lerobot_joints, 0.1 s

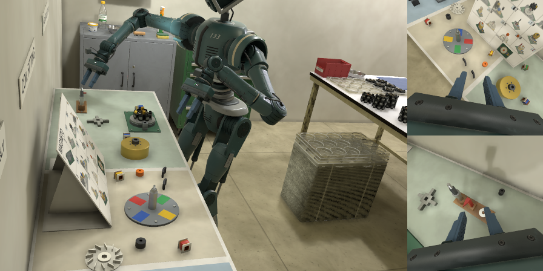R joints 96 74 -119 102 -104 27 15, 528 -357 956, 59 24 -77, 37 -93 -1, 38. L joints 28 58 -10 124 -134 96 44, 480 371 1093, 61 15 -78, 24 -97 1, 36. Torso joints 461. Base. Camera 1313 1437 1649, -60 -68 -42, -78 61 14
{"right_j1.pos": 95.8, "right_j2.pos": 73.7, "right_j3.pos": -119.3, "right_j4.pos": 102.3, "right_j5.pos": -103.6, "right_j6.pos": 27.2, "right_j7.pos": 14.8, "right_grip.pos": 35, "left_j1.pos": 28.2, "left_j2.pos": 58.3, "left_j3.pos": -10.1, "left_j4.pos": 123.5, "left_j5.pos": -134.2, "left_j6.pos": 96.1, "left_j7.pos": 44.0, "left_grip.pos": 33, "t1.pos": 461.4, "forward.pos": 0.0, "left.pos": 0.0, "turn_left.pos": 0.0}

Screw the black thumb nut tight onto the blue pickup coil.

{"right_j1.pos": 95.4, "right_j2.pos": 69.6, "right_j3.pos": -120.2, "right_j4.pos": 92.3, "right_j5.pos": -103.8, "right_j6.pos": 26.6, "right_j7.pos": 21.0, "right_grip.pos": 35, "left_j1.pos": 28.7, "left_j2.pos": 58.3, "left_j3.pos": -10.2, "left_j4.pos": 123.4, "left_j5.pos": -134.0, "left_j6.pos": 96.4, "left_j7.pos": 43.9, "left_grip.pos": 33, "t1.pos": 459.1, "forward.pos": 0.0, "left.pos": 0.0, "turn_left.pos": 0.0}
